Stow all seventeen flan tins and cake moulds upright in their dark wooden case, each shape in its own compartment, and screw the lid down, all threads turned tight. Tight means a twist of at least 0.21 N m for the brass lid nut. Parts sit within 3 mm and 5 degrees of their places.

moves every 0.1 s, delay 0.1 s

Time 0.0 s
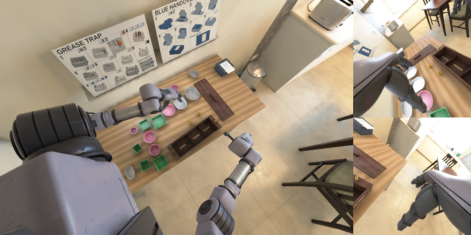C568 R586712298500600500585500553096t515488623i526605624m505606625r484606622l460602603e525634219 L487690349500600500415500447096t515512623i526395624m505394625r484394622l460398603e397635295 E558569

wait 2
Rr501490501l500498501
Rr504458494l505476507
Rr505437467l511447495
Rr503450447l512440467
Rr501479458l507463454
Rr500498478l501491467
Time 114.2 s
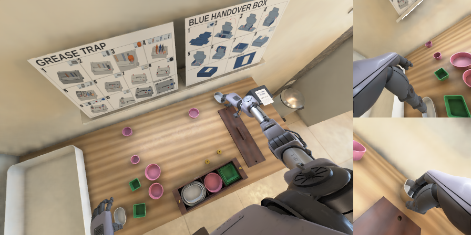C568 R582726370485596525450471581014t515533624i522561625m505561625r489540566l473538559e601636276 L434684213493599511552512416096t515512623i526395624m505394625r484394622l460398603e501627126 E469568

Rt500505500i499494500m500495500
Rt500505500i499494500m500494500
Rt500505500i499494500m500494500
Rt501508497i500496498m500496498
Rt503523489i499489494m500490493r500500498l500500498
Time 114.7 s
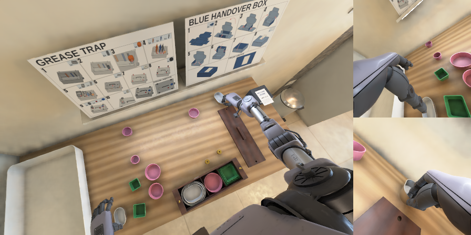C568 R582725370485596525450470581001t515538625i521554626m505554627r489540566l473538559e601636276 L434684213493599511552512416096t515512623i526395624m505394625r484394622l460398603e501627126 E469568

Rt505536479i499482490m500484488r500500497
Rt506538477i498480489m500482488r500500497l500500497
Rt506537479i498479490r500500497
Rt506536479m500481489r500500497l500500498
R500498500r500500497l500500498
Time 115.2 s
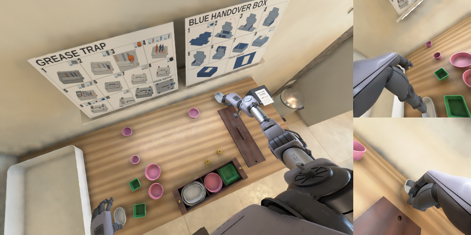C568 R582726370485596525450471581000t515541623i521554625m505554625r489540562l473538556e601636276 L434684213493599511552512416096t515512623i526395624m505394625r484394622l460398603e501627126 E469568

R500489499500497500500r500501497l500500498
R500477497500493500500
R500467490501487500500i498479489r500501498l500501498
R498463480501481501500
R496468469501474501500r500501498l500501498
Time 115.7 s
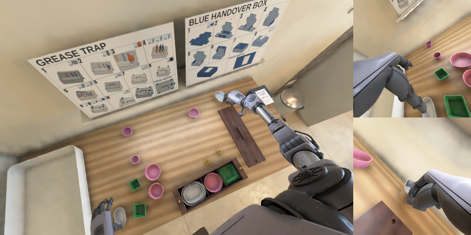C568 R582715367482595523439470573000t515541623i521554625m505554625r488541558l473538553e609633272 L434684213493599511552512416096t515512623i526395624m505394625r484394622l460398603e501627126 E469568

R494477463501470501500
R493485461501468501500
R493490460500466502500r500501499l500501499
R493495461500466502500
R493498461500466502500
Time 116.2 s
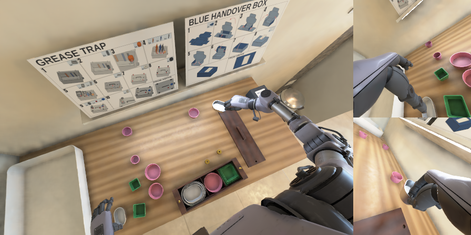C567 R578702348470595510408469525000t515541623i521554625m505554625r488543556l472540551e623618275 L434681216494599511552512415096t515512623i526395624m505394625r484394622l460398603e501624130 E469568

R493500458500467502500
R492500456500469502500
R492500456499473501500
R492500458499477501500
R494500466499484501500
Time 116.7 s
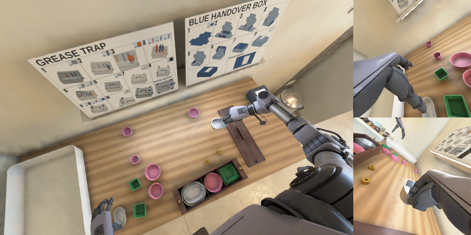C568 R574705321468594494409467476000t515541623i521554625m505554625r488543555l472540551e623622269 L434684213493599510552512416096t515512623i526395624m505394625r484394622l460398603e501627126 E469568

R495500475500490501500
R497500487500494501500
hold
hold
hold
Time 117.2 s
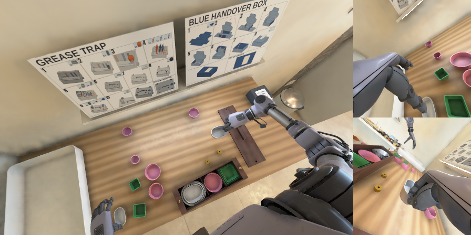C567 R573702318468594491412466467000t515541623i521554625m505554625r488543555l472540551e624619270 L434681216493599511552512415096t515512623i526395624m505394625r484394622l460398603e501624130 E469568

R500500499 B499501500
B496505502
B490511504
B483519507
B476528510
B469535513
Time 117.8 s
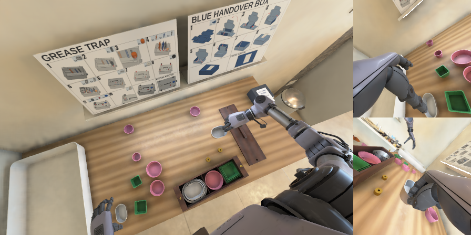C567 R572707313468594491412466467000t515541623i521554625m505554625r488543555l472540551e623624264 L433686211493599511552512416096t515512623i526395624m505394625r484394622l460398603e500629124 E469568

B463541515
B459545517
B456549519
B455551520
R500500500 B454552519
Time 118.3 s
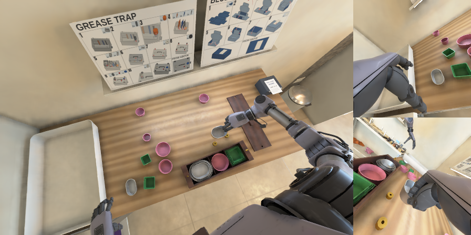C567 R569702314467594491412466467000t515541623i521554625m505554625r488543555l472540551e619619263 L430681213493599511552512415096t515512623i526395624m505394625r484394622l460398603e496624123 E469568

B454551519
B457548518
B460545517
B464541515
B468536514
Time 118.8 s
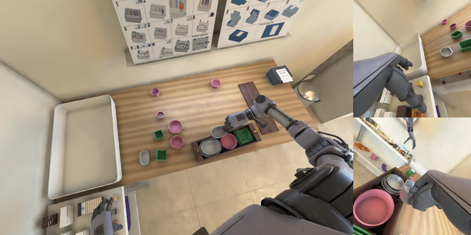C568 R567708311467594491412466467000t515541623i521554625m505554625r488543555l472540551e616625260 L427686209493599511552513415096t515512623i526395624m505394625r484394622l460398603e494630119 E469568

B474529511
B481521508
B488514505
hold
hold
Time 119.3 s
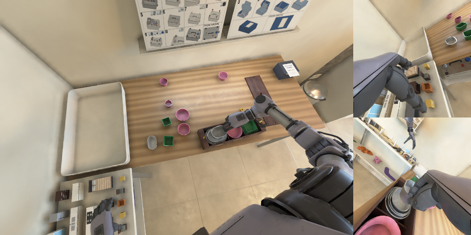C567 R572703315467594491412466467000t515541623i521554625m505554625r488543555l472540551e623620267 L433682213493599510552512415096t515512623i526395624m505394625r484394622l460398603e500625127 E469568

Rt506535480i498478489
hold
hold
hold
hold
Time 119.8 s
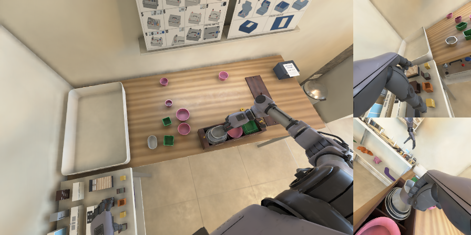C567 R573703316467594491412466467000t515541623i521554625m505554625r488543555l472540551e624620268 L433682215493599511552512415096t515512623i526395624m505394625r484394622l460398603e500625128 E469568

hold
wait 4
R500506499500503496500
R500514498500505493500
R500520497499504494500
R499522498500503496500
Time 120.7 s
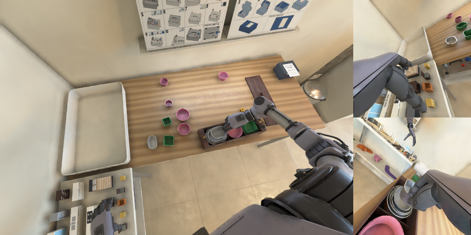C567 R573707316473596492408472471000t515541623i521554625m505554625r488543555l472540551e622623266 L433682215493599511551512415096t515512623i526395624m505394625r484394622l460398603e500625128 E469568

R500519500
R501515500
R500508501500500499500
hold
R500500500
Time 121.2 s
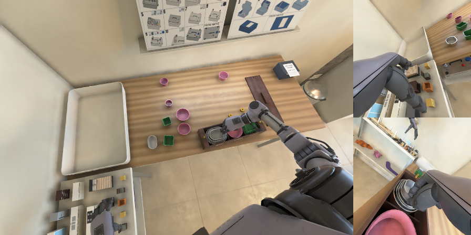C567 R573715316476597492407474473000t515541623i521554625m505554625r488543555l472540551e618627265 L433682215493599511552512415096t515512623i526395624m505394625r484394622l460398603e500625128 E469568

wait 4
R500500501
hold
hold
hold
Rt503519492i499488495m500490495
Rt501500500i500499500m500499500
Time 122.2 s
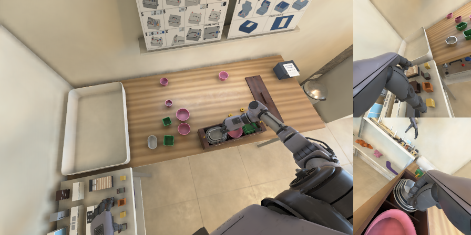C567 R573715316476597492407475473000t515541623i521554625m505554625r488543555l472540551e618628265 L433682215493599511551512415096t515512623i526395624m505394625r484394622l460398603e500625128 E469568

Rt500499500i500501500m500501500
hold
Rt500500499i500500499m500500499
Rt500499499i500500499m500500499
Rt500495500i500505499m500504499r500500501
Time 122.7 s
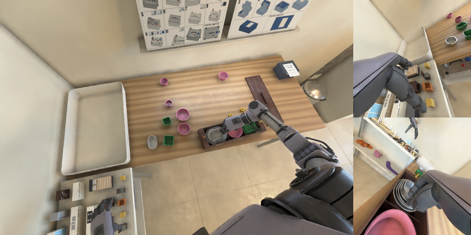C567 R574715316476597492407475473003t515539623i521556625m505557625r488543555l472540551e618628265 L433682215493599511551512415096t515512623i526395624m505394625r484394622l460398603e500625128 E469568

Rt500493501i501507500m500506500r500498505l500499504
Rt500493501r500499505
Rt500497501i500502501m500502501r500499505l500499504
R500494501i500499500r500499505l500499505
R500484501m500499500r500499505
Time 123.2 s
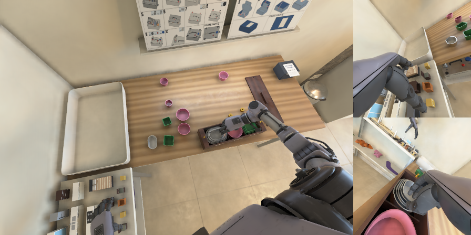C567 R573714316476597492407474473016t515532624i522562626m505562626r489541562l473538556e618627265 L433682215493599511551512415096t515512623i526395624m505394625r484394622l460398603e500625128 E469568

R493479504500502499500l500499503
R482481508500503498500
R467485514501505497500
R455489521502508496500
R448494525502510494500
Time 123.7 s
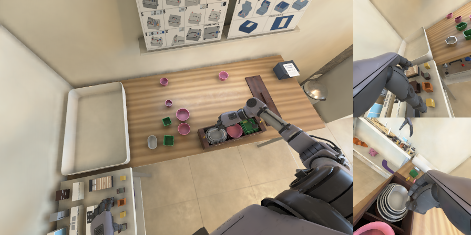C567 R564706321479598494405479478015t515532625i522561625m505561625r489541566l473537559e621624265 L433682215493599511551512415096t515512623i526395624m505394625r484394622l460398603e500625128 E469568

R445497526501512493500
R445498526501514492500
R445499526501515490500
R447500526501515490500
R446500526501515490500
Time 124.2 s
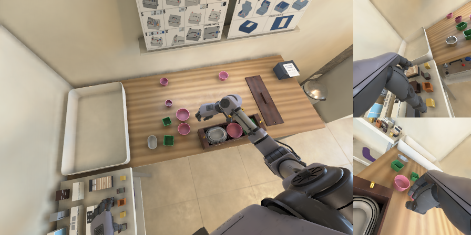C567 R536704334493600499400493501014t515532625i522561625m505561625r489541566l473537559e598641264 L433682215493599510552512415096t515512623i526395624m505394625r484394622l460398603e500625128 E469568

R445501526500515490500
R444503526500514491500
R447506525500511492500
R451511523499509493500
R461515518499506495500
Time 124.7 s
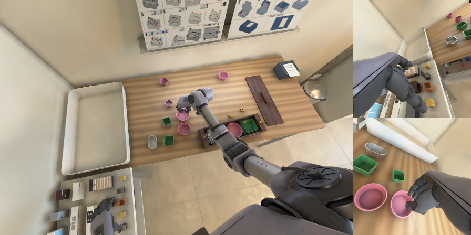C567 R506707349508600497404509527014t515532625i522561625m505561625r489541566l473537559e554645272 L433682215493599510552512415096t515512623i526395624m505394625r484394622l460398603e500625128 E469568

R476517511500504497500
R490515505501502498500
R496510501
hold
R500501500500500500500
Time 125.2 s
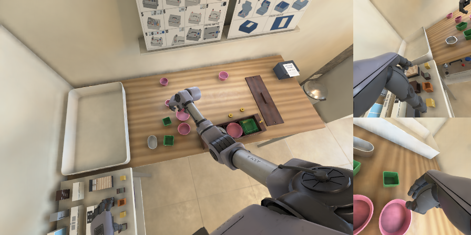C567 R499712353511599497405512531014t515532625i522561625m505561625r489541566l473537559e545642277 L433682215493599511552512415096t515512623i526395624m505394625r484394622l460398603e500625128 E469568

R501501500
hold
hold
hold
R501502502500505500500
R502505503500510500500
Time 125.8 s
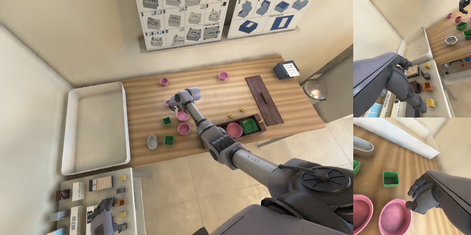C567 R500713353511599496406512533014t515532625i522561625m505561625r489541566l473537559e545642277 L433682215493599511551512415096t515512623i526395624m505394625r484394622l460398603e500625128 E469568

R502508504500513500500
R502511505500515500500
R502514505500513500500
R502517504500509500500
R501517502
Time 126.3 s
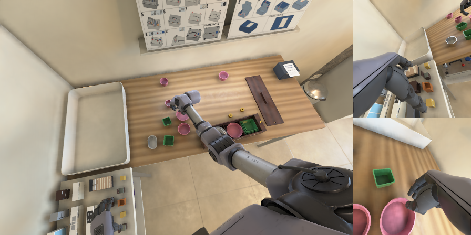C567 R501718355510599493415512552014t515532625i522561625m505561625r489541566l473537559e544642276 L433682215493599511551512415096t515512623i526395624m505394625r484394622l460398603e500625128 E469568

R500514501501502500500
R500508500
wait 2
Rt500502500i500499500m500498500
Rt500505500i500496500m500495500
Rt500505500m500495500
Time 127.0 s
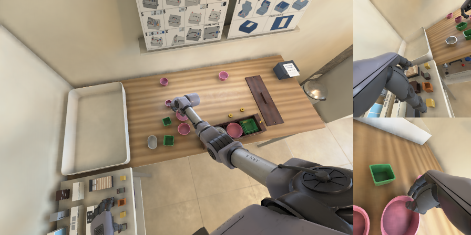C567 R501723355510599494417512554013t515533625i522561625m505560625r489541566l473537559e543641278 L433682215493599511552512415096t515512623i526395624m505394625r484394622l460398603e500625128 E469568

Rt500505500i500495500m500495500
Rt500505500i500495500m500495500
Rt500505500i500495500m500495500
Rt500505500i500495500m500496500
Rt502515494i499493497m500493496r500500499
